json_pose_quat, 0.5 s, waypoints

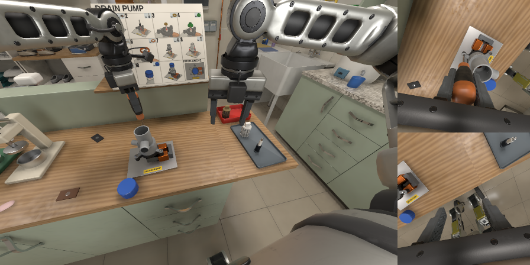R 353 -197 252, 0 0 -100, -41 -91 0, 66. L 549 37 230, 1 -2 -100, -99 -15 0, 29. Base. Head -20 44. Camera 117 -28 473, 68 -25 -69, -34 -94 0
{"right": {"position": [0.353, -0.197, 0.252], "rotation": [0.001, -0.978, 0.211, -0.001], "gripper": 0.066}, "left": {"position": [0.549, 0.037, 0.230], "rotation": [0.004, 0.759, -0.651, 0.008], "gripper": 0.029}, "base": [0.000, 0.000, 0.000], "head": [-0.350, 0.767]}

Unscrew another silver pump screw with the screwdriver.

{"right": {"position": [0.353, -0.196, 0.252]}, "left": {"position": [0.549, 0.037, 0.238], "rotation": [0.004, 0.688, -0.725, 0.007], "gripper": 0.000}, "head": [-0.348, 0.766]}
